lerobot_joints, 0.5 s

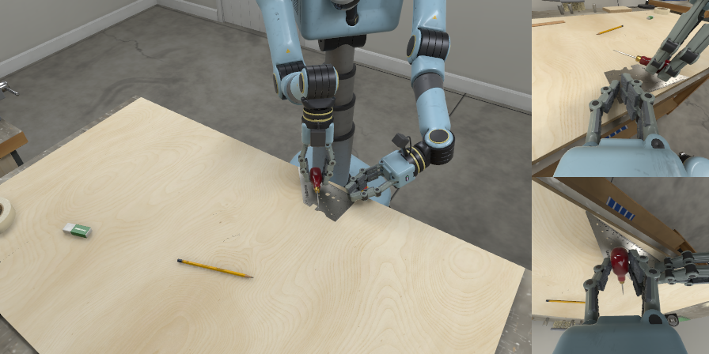R joints 43 -3 86 -6 -112 11, 602 -227 44, 23 -4 -97, 21 98 0, 28. L joints 56 -17 26 68 -59 88, 664 -159 36, 24 -93 -26, -97 -25 0, 2. Torso joints 401. Camera 1296 -418 738, -72 7 -69, 15 99 -5
{"right_j1.pos": 42.6, "right_j2.pos": -3.4, "right_j3.pos": 86.3, "right_j4.pos": -5.9, "right_j5.pos": -112.5, "right_j6.pos": 10.9, "right_grip.pos": 27, "left_j1.pos": 56.1, "left_j2.pos": -16.9, "left_j3.pos": 26.0, "left_j4.pos": 67.9, "left_j5.pos": -58.8, "left_j6.pos": 87.6, "left_grip.pos": 2, "t1.pos": 400.9}

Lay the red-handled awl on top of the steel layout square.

{"right_j1.pos": 44.3, "right_j2.pos": -2.6, "right_j3.pos": 80.3, "right_j4.pos": -4.1, "right_j5.pos": -111.9, "right_j6.pos": 11.7, "right_grip.pos": 21, "left_j1.pos": 56.8, "left_j2.pos": -16.9, "left_j3.pos": 24.1, "left_j4.pos": 68.2, "left_j5.pos": -58.1, "left_j6.pos": 86.6, "left_grip.pos": 6, "t1.pos": 400.5}
